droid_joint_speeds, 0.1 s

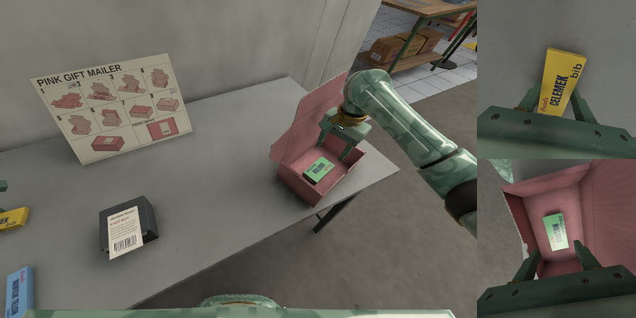R joints 58 37 -43 86 105 -133 -50, 534 -286 906, 0 0 -100, 76 65 0, 66. L joints 57 76 -81 53 110 -70 -74, 345 715 803, -6 17 -98, -95 -32 0, 56. Torso joints 328. Base. Head 0 52. Camera 144 -1 1357, 62 0 -79, 0 -100 0

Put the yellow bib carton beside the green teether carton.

[-0.02, 0.02, 0.01, 0.03, 0.00, 0.01, -0.01, 0.40, 0.13, 0.24, 0.06, 0.36, -0.05, -0.23, 0.22, 0.58, 0.001, 0.000, 0.000, 0.00, 0.00, 0.00]
